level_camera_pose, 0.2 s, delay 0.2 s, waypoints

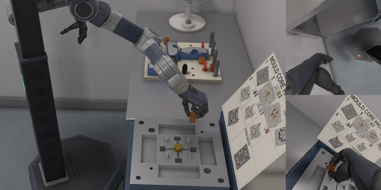R 197 948 1099, -1 100 0, 100 1 -5, 15, tips 15 31 124, 24 60 126, 7 61 125, -10 42 56, -22 42 51. L -355 1024 1782, -67 73 -13, -65 -66 -37, 96, tips 15 12 123, 21 -106 124, 4 -106 125, -13 -107 122, -28 -104 102. Base. Camera 1087, 1 62 79, 100 -1 0
R549737525499600500600501495015t500500500i500500500m500500500r500500500l500500500 L411756696433573487435434463096t500500500i500500500m500500500r500500500l500500500 B500500500

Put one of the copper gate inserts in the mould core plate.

R549742505500600500599500488001t502519494i498490497m499491496r500499501l501499501 L411756696434574486434434463096 B501500500
